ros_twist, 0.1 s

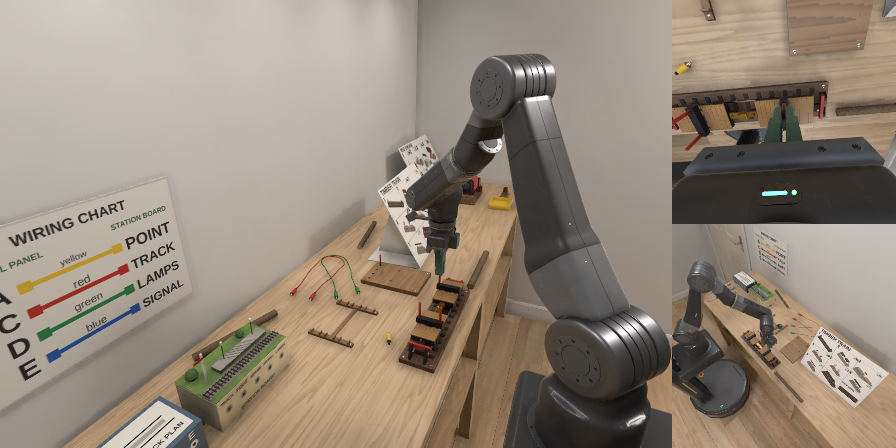R 407 -347 118, 0 0 -100, 1 -100 0, 4. Base. Camera 149 589 651, 49 -78 -38, -86 -51 -6

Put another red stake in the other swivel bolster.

twist: {linear: {x: 0.000, y: -0.001, z: -0.027}, angular: {x: 0.00, y: 0.00, z: 0.00}}
gripper: {position: 0.000}
cmd_vel: {linear: {x: 0.000, y: 0.000}, angular: {z: 0.00}}
